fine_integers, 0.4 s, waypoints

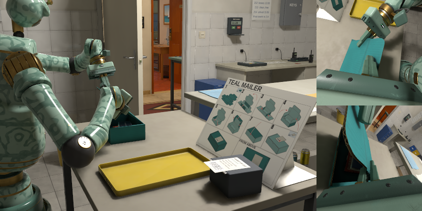R 471 -92 133, 52 73 -44, 68 -4 73, 7. L 424 -28 206, 10 -57 -82, -99 -2 -11, 0. Base. Camera 13 -1315 478, 44 87 -25, 89 -45 0
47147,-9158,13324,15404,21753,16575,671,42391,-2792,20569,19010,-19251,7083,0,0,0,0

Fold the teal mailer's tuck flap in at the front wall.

47097,-9194,13302,15539,21703,16709,0,40950,-2809,15303,18929,-19307,7036,0,-4,-4,0
